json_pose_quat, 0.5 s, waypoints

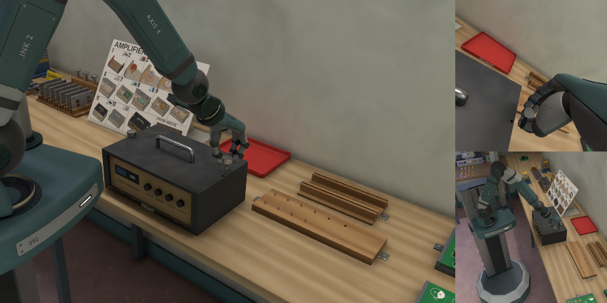R 306 433 177, 0 0 -100, 52 85 0, 18, tips 15 30 124, 21 63 125, 4 64 125. Base. Camera 664 -471 722, -32 82 -48, 92 39 5
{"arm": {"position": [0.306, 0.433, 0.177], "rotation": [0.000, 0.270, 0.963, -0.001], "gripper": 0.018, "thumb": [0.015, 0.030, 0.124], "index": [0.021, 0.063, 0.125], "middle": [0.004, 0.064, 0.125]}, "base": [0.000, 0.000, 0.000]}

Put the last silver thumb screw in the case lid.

{"arm": {"position": [0.298, 0.432, 0.173], "rotation": [-0.001, 0.265, 0.964, -0.002], "gripper": 0.003, "thumb": [0.015, 0.037, 0.123], "index": [0.021, 0.059, 0.124], "middle": [0.004, 0.060, 0.124]}}
